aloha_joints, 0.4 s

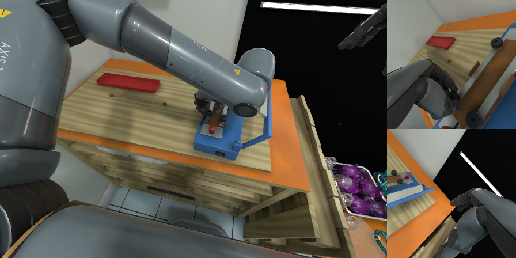R joints 47 92 -10 117 96 -84 28, 522 -303 320, 0 0 -100, 97 26 0, 96, tips 17 -13 122, 29 106 123, 6 107 125, -18 107 121. L joints 112 41 -96 119 94 -101 158, 479 31 116, 0 0 -100, -45 -89 0, 16, tips 17 -30 123, 25 -63 125, 6 -62 124, -14 -43 56. Torso joints 594. Base. Camera 123 14 481, 59 12 -80, 19 -98 0
[1.950, 0.716, -1.672, 2.073, 1.639, -1.756, 2.759, 0.16, 0.017, -0.030, 0.123, 0.025, -0.063, 0.125, 0.006, -0.062, 0.124, -0.014, -0.043, 0.056, 0.818, 1.609, -0.172, 2.050, 1.669, -1.473, 0.485, 1.00, 0.017, -0.013, 0.122, 0.029, 0.106, 0.123, 0.006, 0.107, 0.125, -0.018, 0.107, 0.121, 0.594, 0.000, 0.000, 0.000]

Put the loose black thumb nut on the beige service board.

[1.971, 0.792, -1.651, 2.115, 1.582, -1.736, 2.591, 0.00, 0.019, -0.043, 0.119, 0.024, -0.054, 0.122, 0.006, -0.056, 0.122, -0.013, -0.043, 0.056, 0.820, 1.608, -0.173, 2.051, 1.669, -1.474, 0.486, 1.00, 0.017, -0.013, 0.122, 0.029, 0.106, 0.124, 0.006, 0.107, 0.125, -0.018, 0.107, 0.121, 0.594, 0.000, 0.000, 0.000]
